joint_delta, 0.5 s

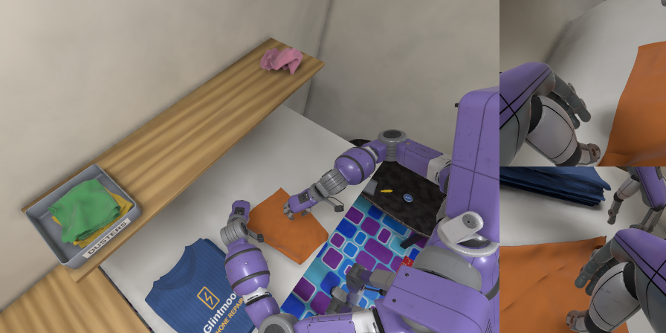R joints 82 33 -79 116 46 -65 32, 426 21 883, -3 -4 -100, 64 77 -5, 28, tips 15 26 124, 21 69 125, 4 68 125, -12 69 122. L joints 73 43 -57 81 85 -47 -37, 584 155 869, 12 -11 -99, -55 82 -15, 28, tips 15 -25 125, 21 -68 125, 4 -68 125, -12 -69 122. Torso joints 451. Base. Camera 305 451 1826, 36 -42 -83, -76 -65 0

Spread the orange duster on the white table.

R465520541492402467639501t501501500i500500500m500500500r500500500 L478522490594288533835501t500500500i500500500m500500500r500500500 B500500500
